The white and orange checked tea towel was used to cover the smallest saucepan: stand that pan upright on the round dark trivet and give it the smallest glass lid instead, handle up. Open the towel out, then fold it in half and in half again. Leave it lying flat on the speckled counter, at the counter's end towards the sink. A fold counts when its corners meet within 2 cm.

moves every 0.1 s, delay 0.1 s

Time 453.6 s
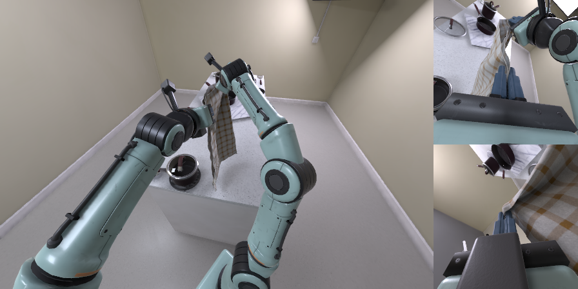C543 R505556412490541591450577460003e536565296 L492559353533534588590460482007e447569238

hold
hold
hold
hold
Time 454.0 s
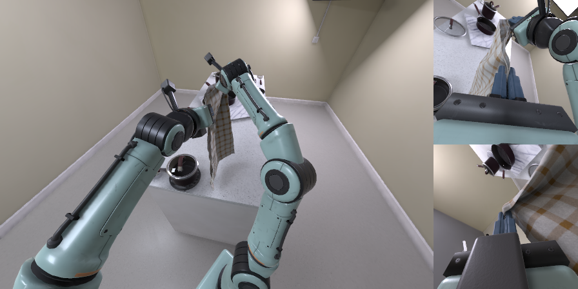C543 R505556412490541591450577460003e536565296 L492559353533534588590460482007e447569238

hold
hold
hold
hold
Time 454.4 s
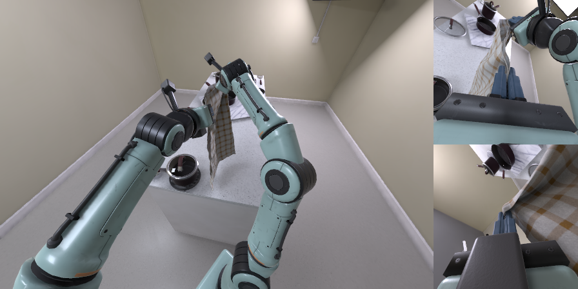C543 R505556412490541591450577460003e536565296 L492559353533534588590460482007e447569238

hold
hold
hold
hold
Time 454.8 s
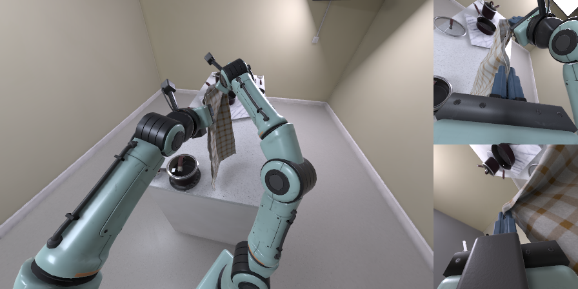C543 R505556412490541591450577460003e536565296 L492559353533534588590460482007e447569238

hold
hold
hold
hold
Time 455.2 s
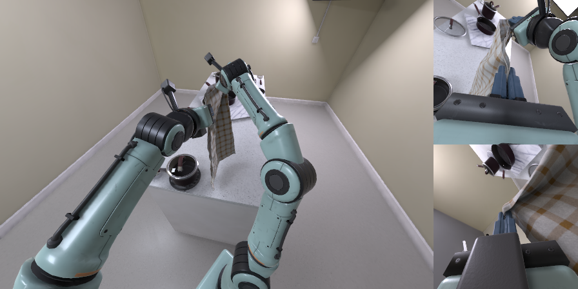C543 R505556412490541591450577460003e536565296 L492559353533534588590460482007e447569238

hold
R493500500500498498500 L499500500
R485501500500495496500 L498501500500499500500
R475503501500493494500 L497503500
R470504501501491492500 L497504501
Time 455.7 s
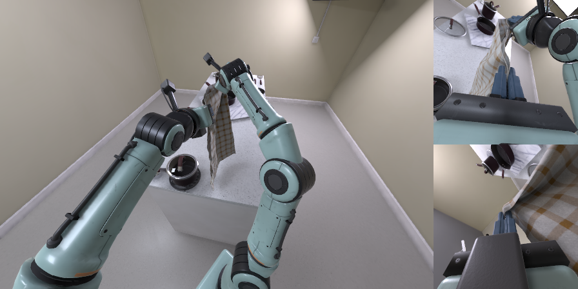C543 R503556412489541591452577459003e535565297 L491559353533534588590460482007e447569238

R467504501501490491500 L497504501500499500500
R466504501501489491500 L496504501
R465504501500489491500 L497504500500498500500
R466504501500489491500 L496504500
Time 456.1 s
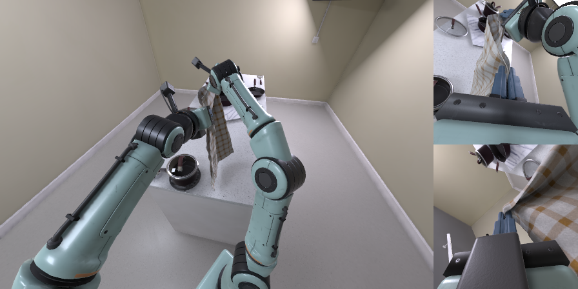C543 R491558412482542589466582454003e528565299 L490560354532534589590460483007e446568237

R468505500500489491500 L497505501
R473506500500490490500 L499507501499500500500
R488511500499490488500 L504511500497501499500
R505516499498491485500 L510515498496503498500
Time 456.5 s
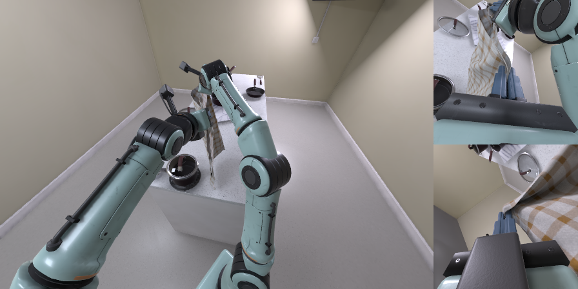C543 R480559413476544586481585451003e523566301 L490562354530534589590460485007e446568236

R519520498497492483500 L514519497494504496500
R525522497496492481500 L516521496494506496500
R526524498496492480500 L517521496493506495500
R526524498496491480500 L515521496494506496500
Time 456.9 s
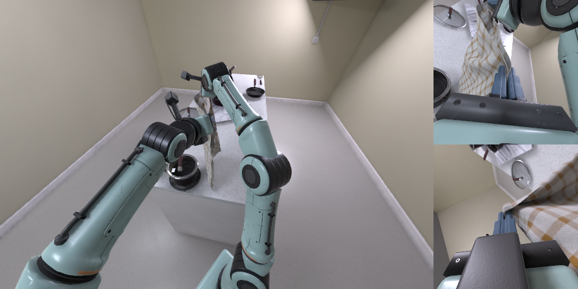C543 R485566412477552582504585447003e526566301 L494568353536539585588455483007e445569238

R527524498496492481500 L517521496494506496500
R529522497496492482500 L519521496494507496500
R533520496496493484500 L523519496494508496500
R536519495495493486500 L525517495495508497500
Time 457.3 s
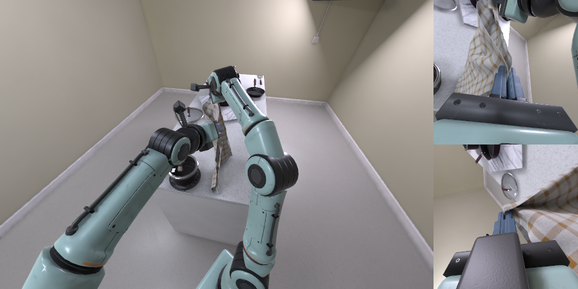C543 R495574411482560578527579445003e530566300 L500576352544543579584449480007e443571240

R539518494495494488500 L528516494496509497500
R541516494495494489500 L530515493497509497500
R543516493495494490500 L531515493497510497500
R543515494495494490500 L531514493497510497500
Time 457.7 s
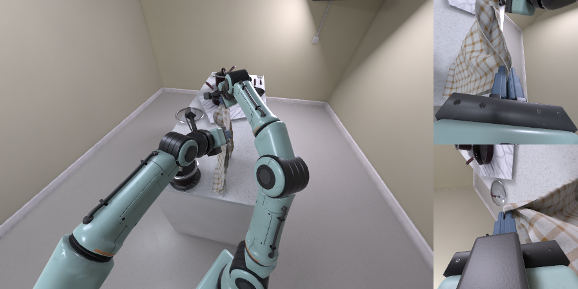C543 R506579410485566573541572443003e534565298 L508580350553544572580446475007e443573243

R543515494495494490500 L531514494497510497500
R543515494495495491500 L532514494497509497500
R542514493495496492500 L531513494497509497500
R542513493495497494500 L531512493497508497500
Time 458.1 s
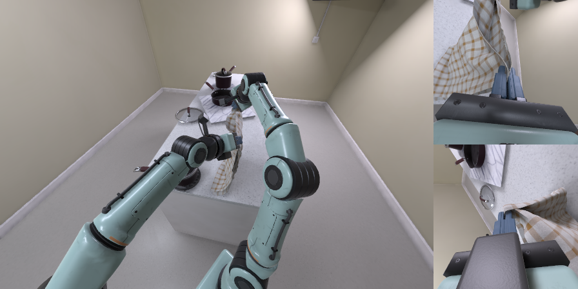C543 R523585407489573568554562443003e539566296 L520586347563545563575442468007e445576249

R541511493496499496500 L530511493497507497500
R541510493496500498500e511502498 L530510493497506497500
R540509493496501499500 L530510494497506497500
R539509493496502500500 L529509494497506497500
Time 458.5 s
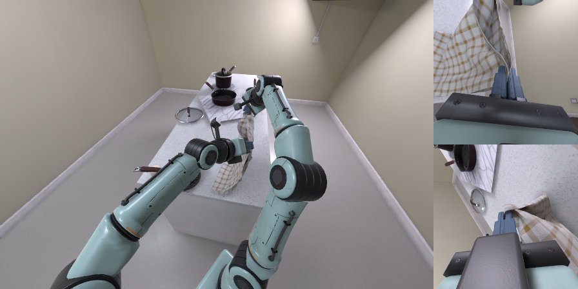C543 R537589405491576564557557441003e542566295 L531590345569545556570438464007e447579253

R539508494496503501500 L529509494497505497500
R539508494496503501500 L528508493497505497500
R539508494496503501500 L529508493497505497500
R538508493496502501500 L528509494497505497500
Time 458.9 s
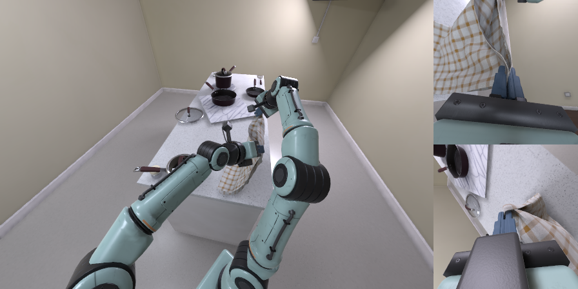C543 R549591403491579561555555437003e542566296 L539592343574545551566435462007e450581256

R534507494497502501500 L524508495497504497500
R526505496 L519506496498503497500
R515502498499501500500 L511503498
R507501499
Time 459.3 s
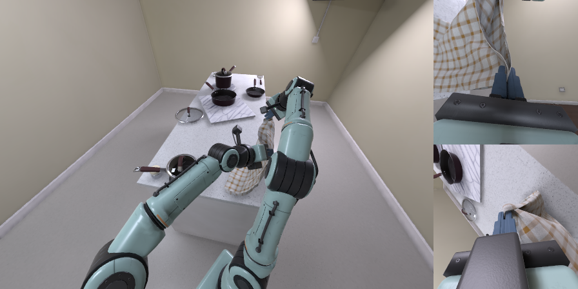C543 R561594401492581558553553434003e537567301 L548595341578543545561431461007e454583259

hold
hold
hold
hold
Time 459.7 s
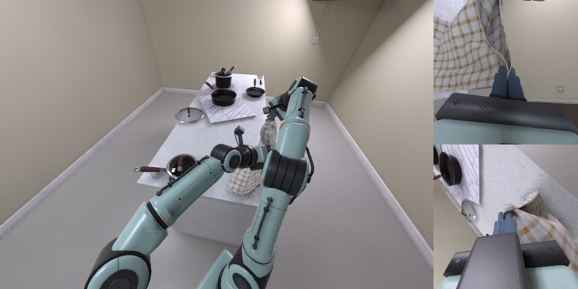C543 R562594401492581558553553433003e536567301 L549595341578543545561431461007e454583260

hold
hold
hold
hold
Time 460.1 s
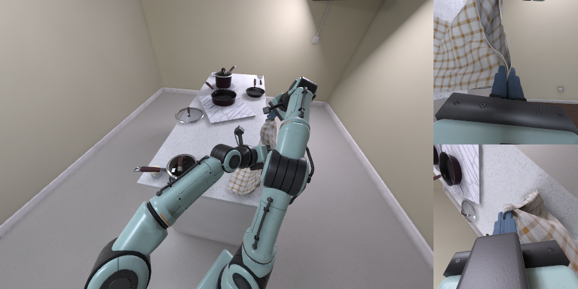C543 R562594401492581558553553433003e536567301 L549595341578543545561431461007e454583260

hold
R495496500501501501500 L496496500501499501500
R490491501503502502500 L490490502502498502500
R480481503506503504500 L480479504505496503500
R472471504510504505500 L471471506507494504500
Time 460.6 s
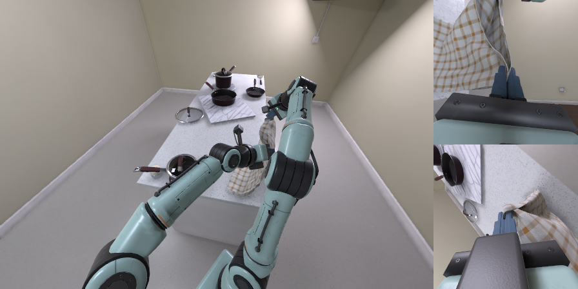C543 R559592401492579560550556434003e541567298 L546593342576544548563433461007e454582258

R464463506512505505500 L464463507509492505500
R460458506514506506500 L461461508509490506500
R458458506514506506500 L460459508509490506500
R457459506514506508500 L460461508509490506500
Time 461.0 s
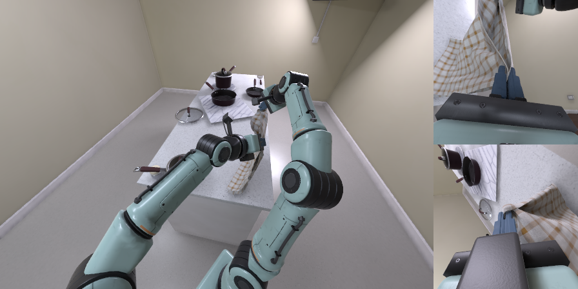C543 R547579403491569572542568440003e547566291 L534580344568543560571441461007e452576251

R455463507513506509500 L461463508509490505500
R452466508512506511500 L461467508509490505500
R449471509510505512500 L462472508509489505500
R447476510509505513500 L463476508509489506500
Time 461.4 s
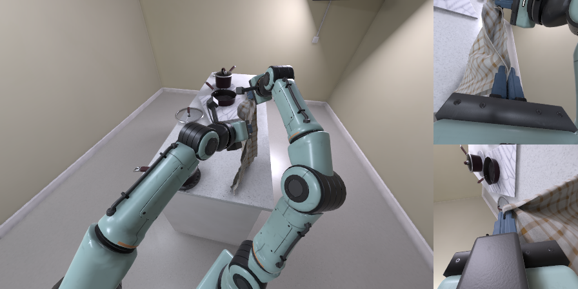C543 R531567406489557582530580448003e545565290 L520568347558539571579450464007e450573246

R447479510508504514500 L464479508508489505500
R446481509507504515500 L465480508508489505500
R448484508505503514500 L466484507506489504500
R449489507503503513500 L468488507505490504500
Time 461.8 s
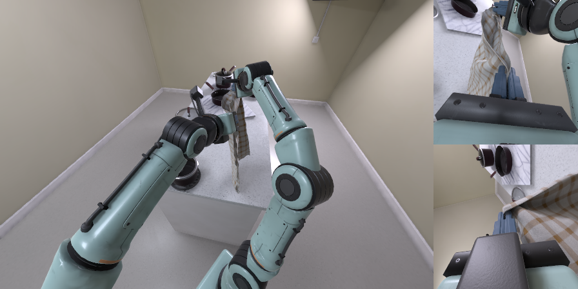C543 R515561408485549586515587454003e541564292 L510562350547536581585457470007e449570242

R453494507501502511500 L471494506504492504500
R455498506500501510500 L474498506503494503500e498495492
R457501505499500509500 L476501505502494503500
R458502504498500508500 L477501505501495502500
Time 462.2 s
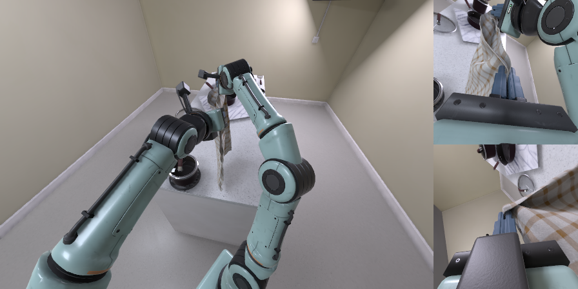C543 R497559411481545587502589454003e533565297 L499560352537534586589462476007e448568238

R459503503498500508500 L478502504501495502500
R460503503498500508500 L478502505501495502500
R465503503498500507500 L480502504501495502500
R472502503499500505500 L484502503
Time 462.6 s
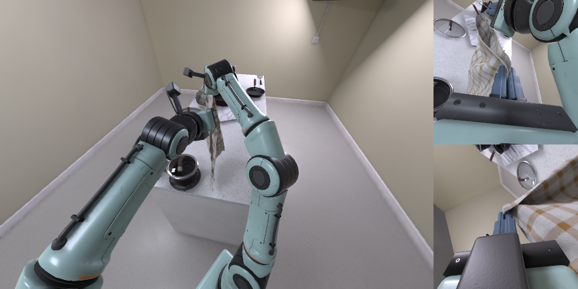C543 R485560412477545586494588452003e528566300 L492561353532534589591464481007e447568237

R483501502499500503500 L491501502
L496500501500499500500
L500500500
R501501500
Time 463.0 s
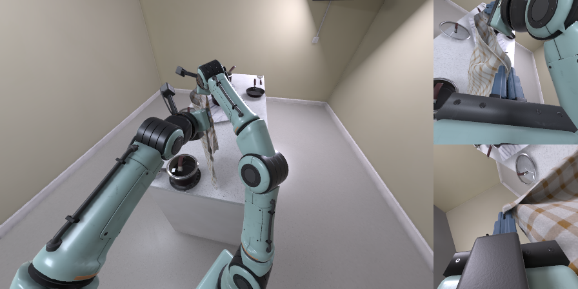C543 R479560413475546585491587451003e524567302 L489561354529534589592465483007e447568236

R504505499499499498500 L503504499499501500500
R508509499498498494500 L506508499498503500500
R515516499497496490500 L510515498497505500500
R519521499497494486500 L513520497496507500500
